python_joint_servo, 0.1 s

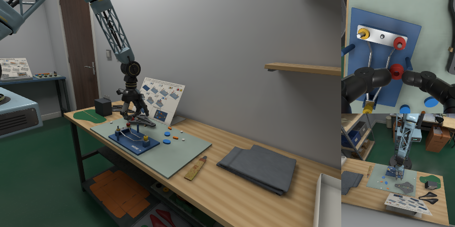R joints -4 40 -11 117 17 25 -24, 631 -51 123, 0 0 -100, 100 7 0, 14, tips 0 -22 158, 30 101 173, 0 15 160, -30 101 174. Torso joints 584. Base. Camera -36 -726 514, 79 50 -36, 55 -84 4
arm.servo_j([-0.069, 0.690, -0.192, 2.046, 0.298, 0.430, -0.420])
arm.gripper.move(0.014)
arm.move_thumb(0.000, -0.022, 0.158)
arm.move_index(0.030, 0.101, 0.173)
arm.move_middle(0.000, 0.015, 0.160)
arm.move_ring(-0.030, 0.101, 0.174)
torso.move(0.584)
base.move(0.000, 0.000, 0.000)

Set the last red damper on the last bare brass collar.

arm.servo_j([-0.114, 0.640, -0.188, 2.150, 0.303, 0.386, -0.389])
arm.gripper.move(0.000)
arm.move_thumb(0.000, -0.018, 0.156)
arm.move_index(0.030, 0.100, 0.174)
arm.move_middle(0.000, 0.010, 0.157)
